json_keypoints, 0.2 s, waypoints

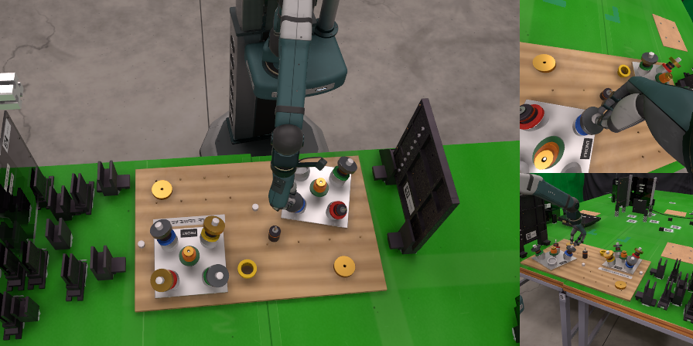R 565 -114 125, -17 38 -91, 66 -64 -40, 4, tips 15 35 124, 21 54 126, 4 54 126. Base. Camera 1157 -405 1448, -46 15 -88, 22 97 6
{"arm": {"points": [585.6, -160.0, 233.6, 557.0, -106.1, 129.6, 573.0, -121.5, 120.0], "thumb": [15.1, 34.8, 124.3], "index": [20.8, 54.3, 126.0], "middle": [3.6, 53.7, 125.6]}, "base": [0.0, 0.0, 0.000]}

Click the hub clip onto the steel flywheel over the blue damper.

{"arm": {"points": [583.6, -157.7, 225.6, 556.9, -105.0, 120.7, 570.1, -117.8, 112.8], "thumb": [15.0, 41.0, 124.3], "index": [20.8, 50.1, 124.8], "middle": [3.6, 50.7, 125.7]}, "base": [0.1, 0.0, 0.000]}
